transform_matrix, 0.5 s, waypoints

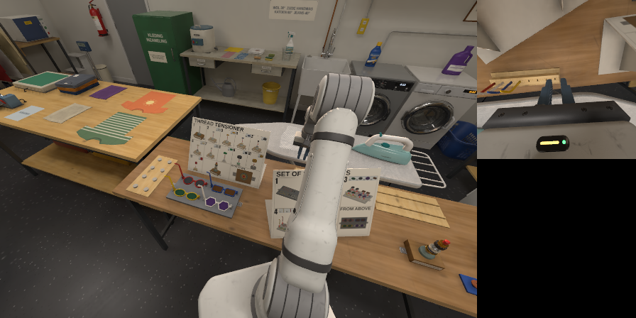R 563 -308 1032, 1 0 -100, 56 83 1, 16. Base. Head -13 44. Camera 4 132 1637, 70 -16 -69, -22 -97 0
matrix: -0.831 0.556 0.008 0.563 0.556 0.831 0.004 -0.308 -0.005 0.008 -1.000 1.032; gripper: 0.016
base: 0.000 0.000 0.000
head: -0.226 0.767

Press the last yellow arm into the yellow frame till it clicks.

matrix: -0.827 0.561 0.021 0.527 0.561 0.828 -0.007 -0.459 -0.021 0.006 -1.000 1.012
